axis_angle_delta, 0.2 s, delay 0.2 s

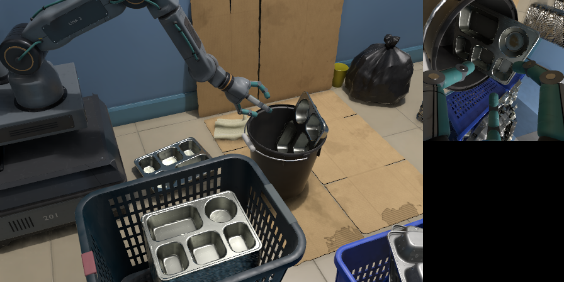R 750 -218 355, 75 -23 -62, 56 -27 78, 68, tips 0 -42 146, 36 21 146, -36 21 146. Camera 210 -1206 1173, 26 71 -66, 94 -34 0

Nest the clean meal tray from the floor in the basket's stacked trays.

position: -11.4 4.0 -1.4; rotation: -0.35 0.74 0.58 27.2; gripper: 6.8; thumb: 0.0 -0.1 0.0; index: 0.0 0.0 0.0; middle: 0.0 0.0 0.0
